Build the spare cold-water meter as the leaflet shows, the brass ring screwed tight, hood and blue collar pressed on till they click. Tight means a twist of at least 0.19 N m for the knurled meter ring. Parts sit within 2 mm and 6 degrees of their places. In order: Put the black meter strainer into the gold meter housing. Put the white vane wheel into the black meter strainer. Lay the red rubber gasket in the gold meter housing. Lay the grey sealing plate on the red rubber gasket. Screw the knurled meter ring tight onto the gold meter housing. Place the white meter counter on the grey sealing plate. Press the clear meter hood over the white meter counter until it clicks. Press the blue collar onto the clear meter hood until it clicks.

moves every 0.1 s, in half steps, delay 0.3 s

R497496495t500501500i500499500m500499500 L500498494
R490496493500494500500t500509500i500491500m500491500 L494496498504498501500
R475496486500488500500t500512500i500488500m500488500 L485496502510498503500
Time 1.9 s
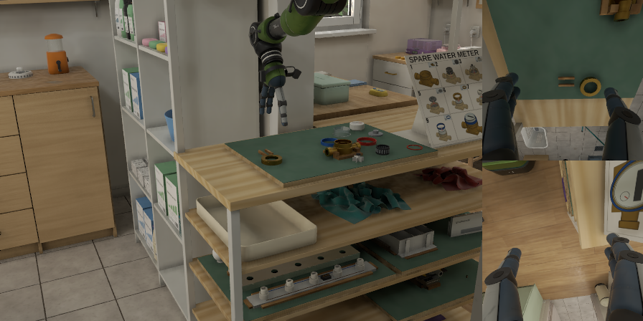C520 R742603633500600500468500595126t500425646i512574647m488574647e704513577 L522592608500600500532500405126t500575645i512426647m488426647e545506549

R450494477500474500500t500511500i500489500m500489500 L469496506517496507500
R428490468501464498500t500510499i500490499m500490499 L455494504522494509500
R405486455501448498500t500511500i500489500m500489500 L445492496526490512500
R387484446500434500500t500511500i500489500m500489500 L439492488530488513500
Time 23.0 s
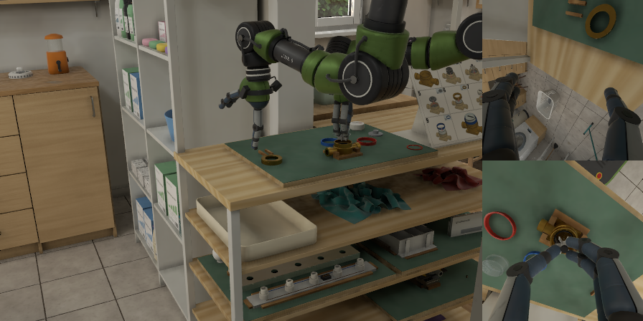C520 R571602598500600500452500412007t500488645i512513646m488512647e635531538 L497586567465583544550556434126t500575645i512426647m488426647e563543488

R502520499
R502518499
hold
hold
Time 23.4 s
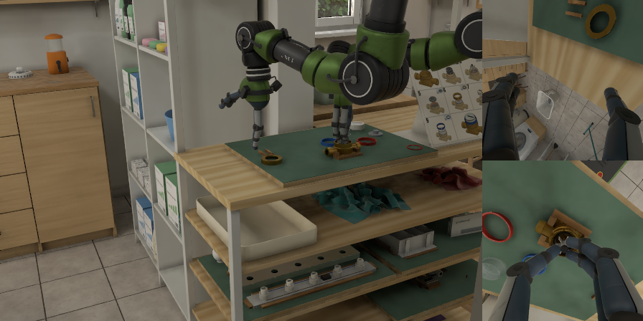C520 R571605598500600500452500412007t500488645i512513646m488512647e634530539 L497586567465583544550556434126t500575645i512426647m488426647e563543488

hold
hold
Rt500507497i500494498m500494498
Rt500503499i500497499m500497499
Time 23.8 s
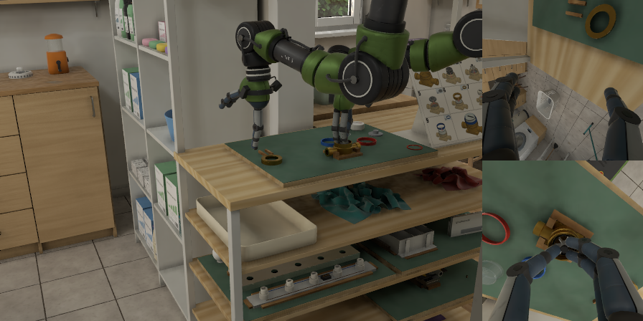C520 R571608598500600500452500412007t500488645i512513646m488512647e634530539 L497586567465583544550556434126t500575645i512426647m488426647e563543488

Rt500498500i500500499m500501500
Rt500497500i500501500m500503500
Rt500496501
hold
R502494499
R502486499
R502482499m500503500
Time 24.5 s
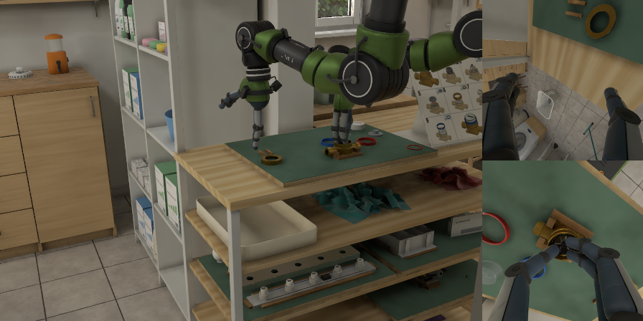C520 R571608598500600500452500412010t500486645i512513646m488513647e634530539 L497586567465583544550556434126t500575645i512426647m488426647e563543488

Rt500499500m500501500
hold
Rt500500499
hold
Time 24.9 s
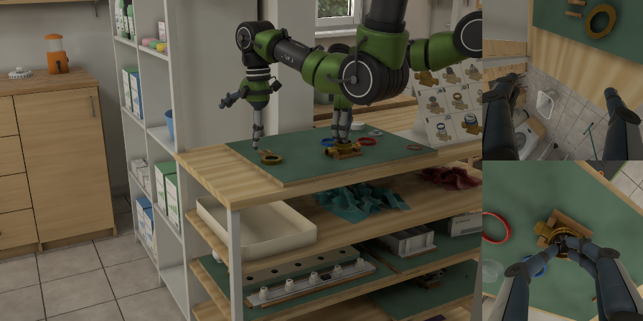C520 R571606598500600500452500412013t500484646i512514646m488514647e634530539 L497586567465583544550556434126t500575645i512426647m488426647e563543488

R502498499
R504496499t500496500i500505500m500504500
R515490500t500487500i500514500m500513500
R530484503
R552484507500498500500t500491500
R574486511
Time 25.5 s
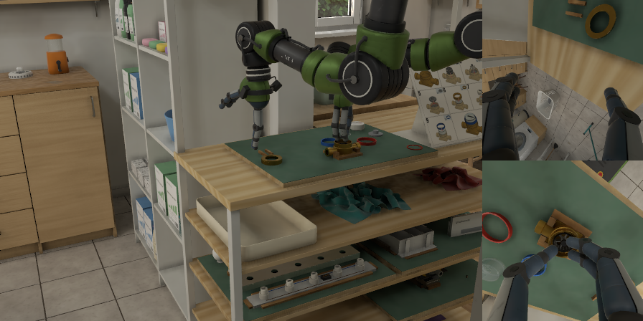C520 R571606598500600500452500412014t500483645i512515646m488515646e634530539 L497586567465583544550556434126t500575645i512426647m488426647e563543488

R600492515
R618496518
R630498519
R636500521
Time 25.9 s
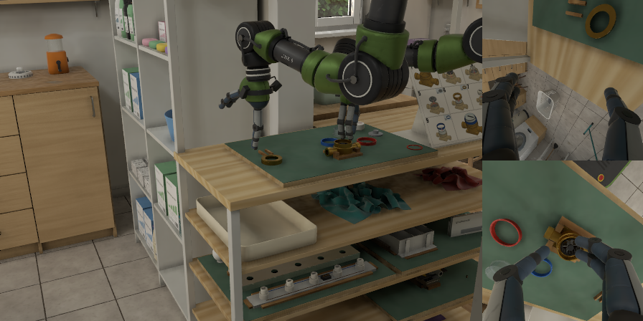C520 R575604599500600500452500412038t500472645i512527646m488527647e640533537 L497586567465583544550556434126t500575645i512426647m488426647e563543488

R638500520500498500500
R636500521
R628500519
R614502517
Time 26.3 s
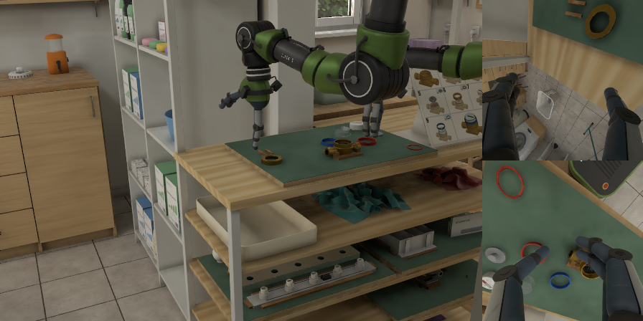C520 R594603602499600500452500412039t500471645i512528646m488528647e654539532 L497586567465583544550556434126t500575645i512426647m488426647e563543488

R592506512
R572510511
R544510505
hold
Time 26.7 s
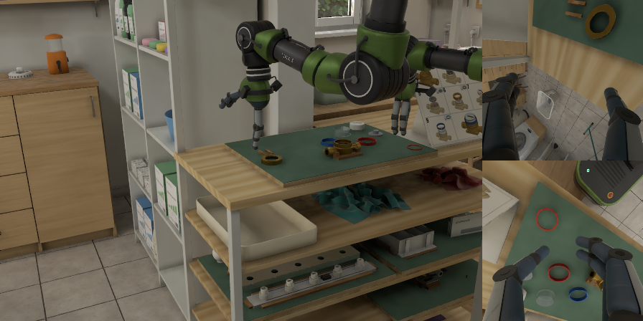C520 R617603606499600500453499412039t500471645i512528646m488528647e665542525 L497586567465583544550556434126t500575645i512426647m488426647e563543488

R509502498
hold
hold
hold
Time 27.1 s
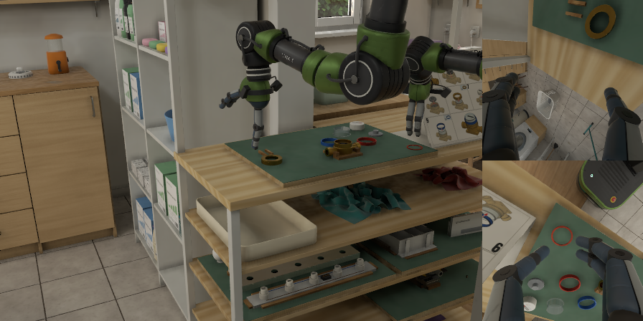C520 R626605607499600500453499412039t500471645i512528646m488528647e669543522 L498586567465583544550556434126t500575645i512426647m488426647e563543488

R500514500
R500530500
R502544501
R502546499
R502542499
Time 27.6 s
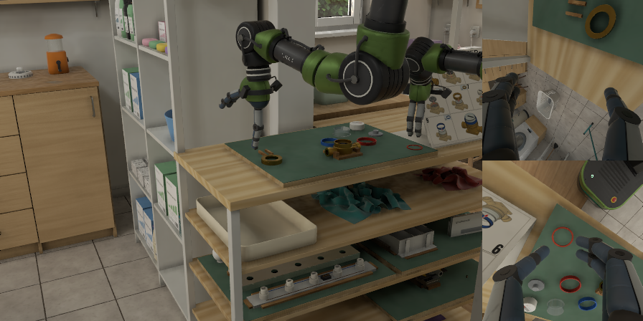C520 R626606608499600500453500412039t500471645i512528646m488528647e669543522 L497586567465583544550556434126t500575645i512426647m488426647e563543488

R501536498
R501526498
R501516498500498500500
hold
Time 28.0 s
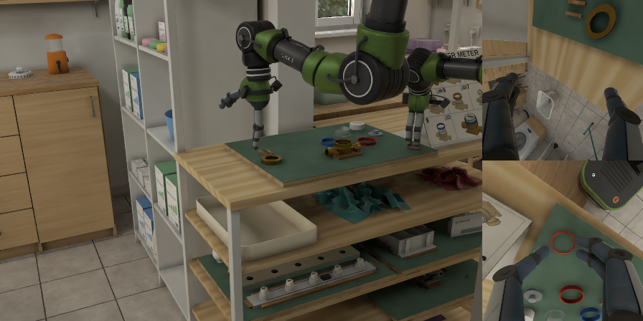C520 R626613608500600500453500412039t500471645i512528646m488528647e669543523 L497586567465583544550556434126t500575645i512426647m488426647e563543488

hold
hold
R502500499t500504500i500496500m500496500
Rt500511500i500488500m500488500
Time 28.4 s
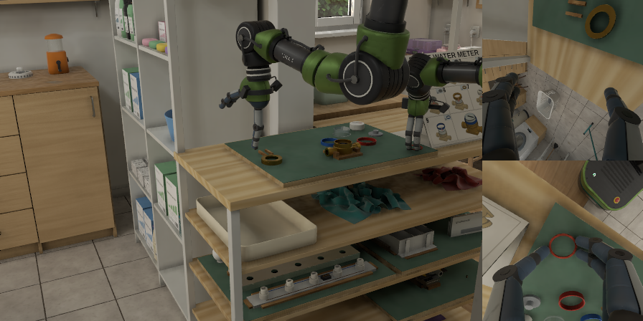C520 R626616608500600500454500411039t500471645i512528646m488528646e668543524 L497586567465583544550556434126t500575645i512426647m488426647e563543488

Rt500511500
Rt500503499i500498499m500497499
Rt500505498i500495498m500495498
Rt500506498i500495498
Rt500507498i500494498m500494498
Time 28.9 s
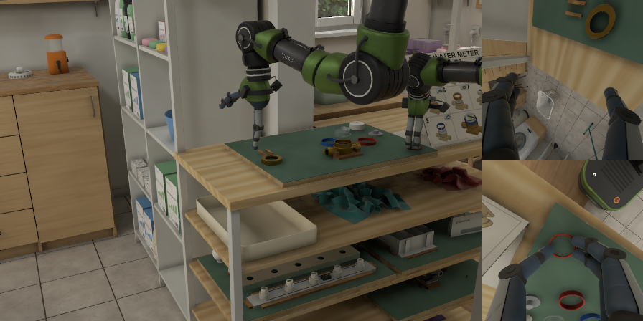C520 R626616608500600500454500411026t500478646i512522647m488522648e668543524 L497586567465583544550556434126t500575645i512426647m488426647e563543488

Rm500493498
R502500499
R502498499
R502494499
R502490499
R501482498
R501472498
R497458497
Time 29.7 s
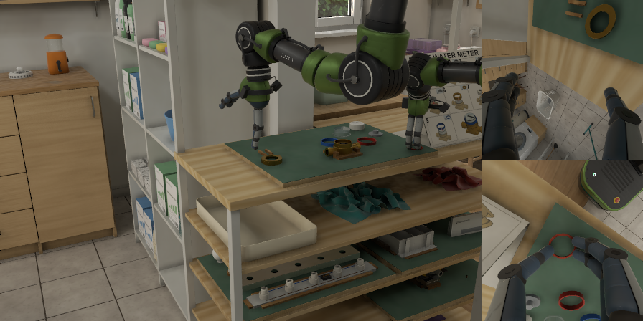C520 R626616608500600500454500411027t500478645i512522646m488522647e668543524 L497586567465583544550556434126t500575645i512426647m488426647e563543488

R477446493
R453440490
R417452484
R387468480
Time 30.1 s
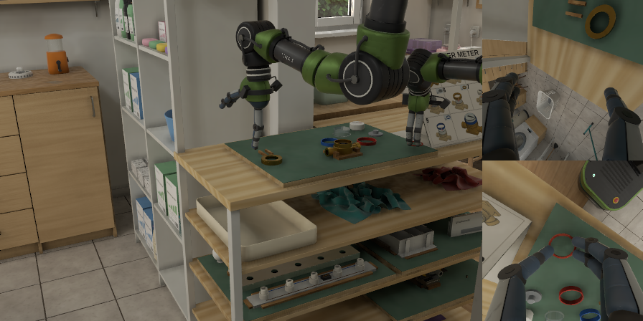C520 R626612608500600500454500411027t500478645i512522646m488522647e669543523 L498586567465583544550556434126t500575645i512426647m488426647e563543488

R366484475
R358492473
R356496472
R358498473
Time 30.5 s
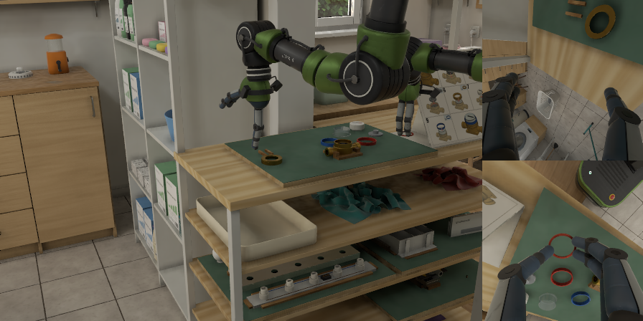C520 R615604606500600500454500411027t500478645i512522646m488522647e665542526 L498586567465583544550556434126t500575645i512426647m488426647e563543488

R364498473
R376498474
R398500478
R422502483
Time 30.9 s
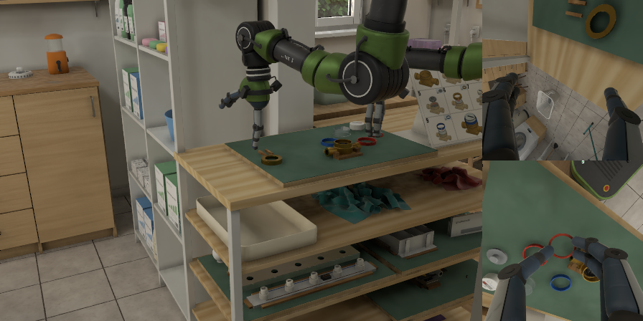C520 R592604602500600500454500411027t500478645i512522646m488522647e651538533 L497586567465583544550556434126t500575645i512426647m488426647e563543488

R451502490
hold
hold
hold
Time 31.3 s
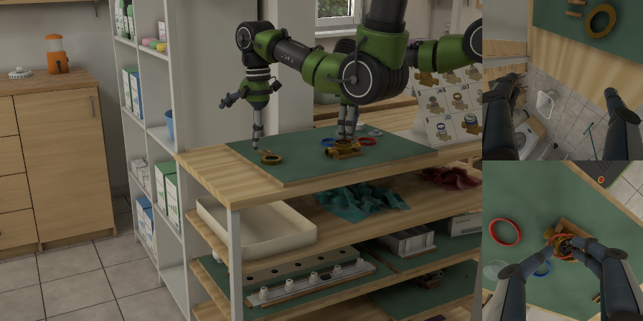C520 R574604598500600500454500411027t500478645i512522646m488522647e638532537 L497586567465583544550556434126t500575645i512426647m488426647e563543488

hold
hold
R502502499
R501506498
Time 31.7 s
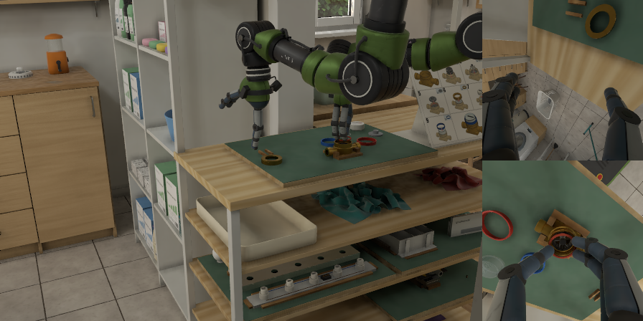C520 R571604598500600500454500411027t500478645i512522646m488522647e635531538 L497586567465583544550556434126t500575645i512426647m488426647e563543488

R501510498
R501512498
R502510499
hold
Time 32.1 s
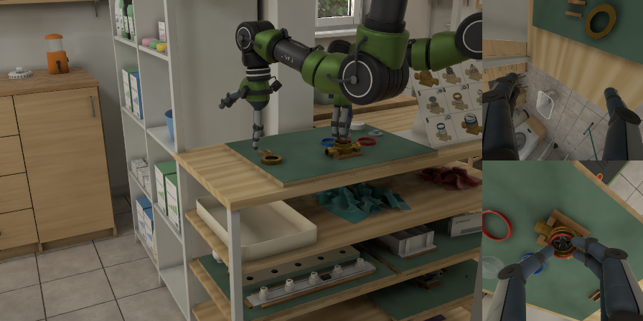C520 R571605598500600500454500411027t500478645i512522646m488522647e635531538 L497586567465583544550556434126t500575645i512426647m488426647e563543488

hold
hold
hold
Rt500504499i500496499m500496499
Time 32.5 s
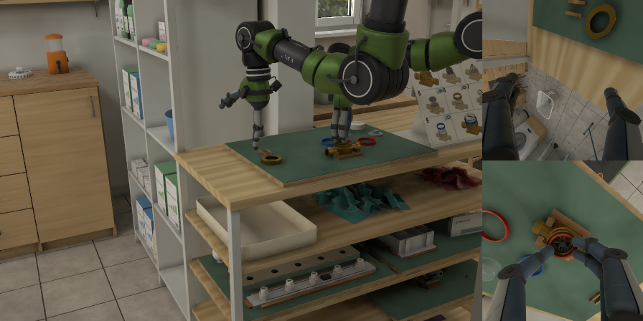C520 R570606598500600500454500411027t500478645i512522646m488522647e634530538 L497586567465583544550556434126t500575645i512426647m488426647e563543488

Rt500499500i500500499m500500499
Rt500496501i500503500m500503500
Rt500495500
Rt500496501i500503501
hold
Rt500499500
hold
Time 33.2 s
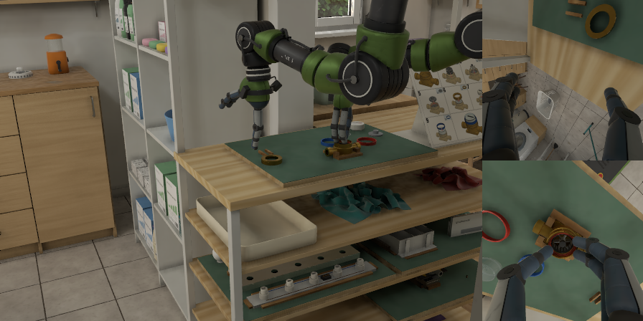C520 R570606598500600500454500411031t500476645i512524646m488524646e634530538 L497586567465583544550556434126t500575645i512426647m488426647e563543488

hold
R508488507t500497500i500503500m500504500
R518480518
R533478537m500503500
R548484556
R564490579
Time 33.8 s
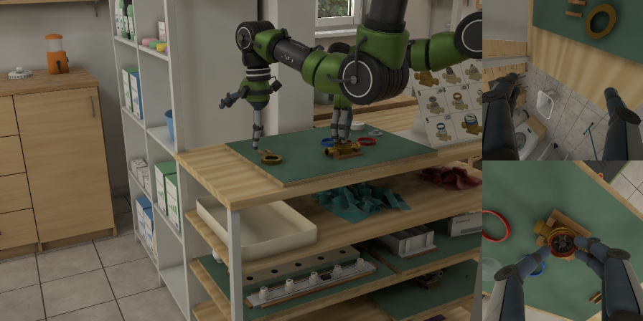C520 R571606598500600500454500411037t500472645i512526647m488527647e635530538 L497586567465583544550556434126t500575645i512426647m488426647e563543488

R576494595
R584496606
R587498609
R589498609
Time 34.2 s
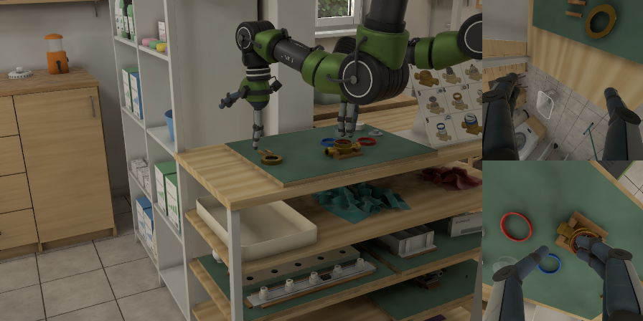C520 R578603608500600499454499411041t500470645i512528647m488529647e638531541 L497586567465583544550556434126t500575645i512426647m488426647e563543488

R588498607
R583498601502498499500
R576500591
R564504575
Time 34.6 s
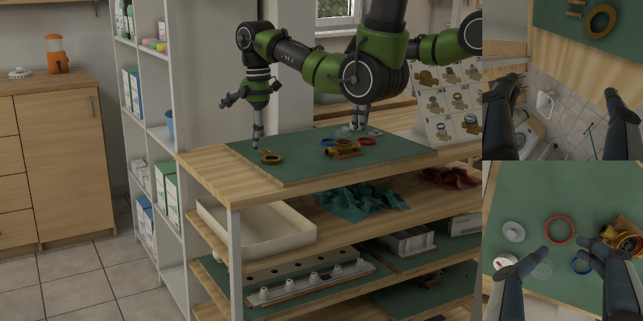C520 R591603625500600499454499411041t500470645i512528647m488529647e642530547 L497586567465583544550556434126t500575645i512426647m488426647e563543488

R550510556
R531508536
hold
hold
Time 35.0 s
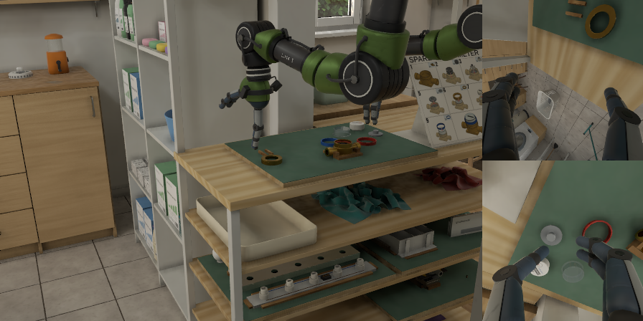C520 R603604640500600500455500411041t500470645i512528647m488529647e644528555 L497586567465583544550556434126t500575645i512426647m488426647e563543488

hold
hold
R501516498
R502532499
R502546499
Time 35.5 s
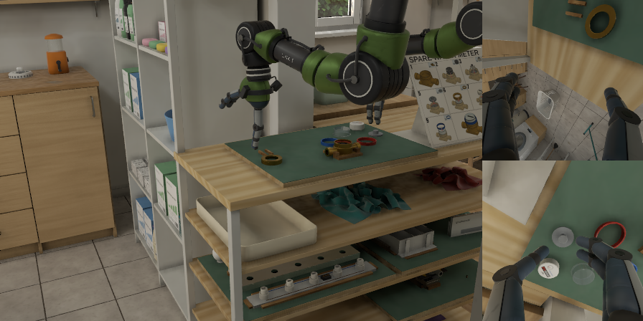C520 R606605643500600500455500411041t500470645i512528647m488529647e645526558 L497586567465583544550556434126t500575645i512426647m488426647e563543488

R503548497
R503540497
R501530496
hold
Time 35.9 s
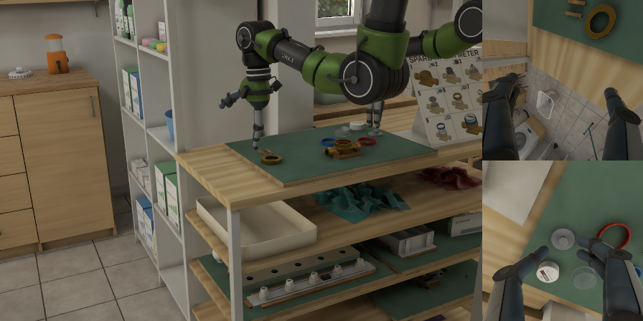C520 R606609643500600500455500411041t500470645i512528647m488529647e644525560 L497586567465583544550556434126t500575645i512426647m488426647e563543488

hold
R502500499
hold
hold
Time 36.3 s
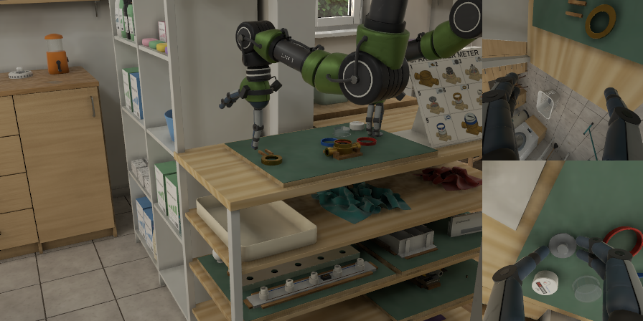C520 R606615643500600500455500411041t500470645i512528647m488529647e642522563 L497586567465583544550556434126t500575645i512426647m488426647e563543488

hold
Rt500505500i500495500m500495500
hold
Rt500505500i500495500m500495500
Rt500505500i500495500m500495500
Rt500505500i500499500m500495500
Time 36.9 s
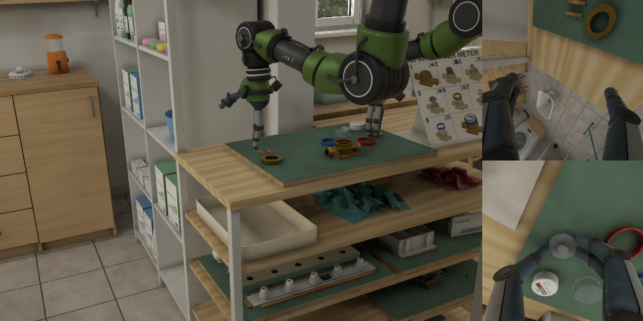C520 R606615643500600500455500411037t500472645i512526647m488527647e642522563 L497586567465583544550556434126t500575645i512426647m488426647e563543488

Rt500502499i500497499m500498499
Rt500505498i500495498m500495498
Rt500507498i500492498m500493498
Rt500508498
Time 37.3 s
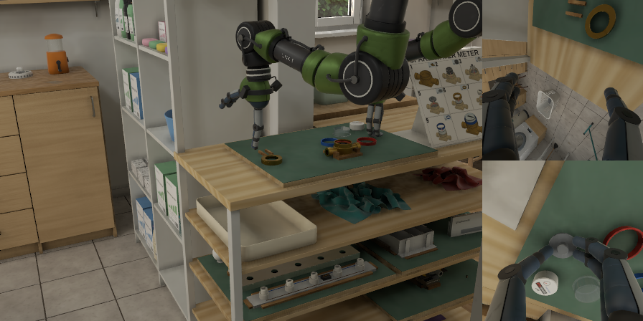C520 R606615643500600500455500411028t500478645i512523647m488522647e642522563 L497586567465583544550556434126t500575645i512426647m488426647e563543488

R502498499
R502496499
R502494499
R502490499
R502486499
R501476498
R501464496
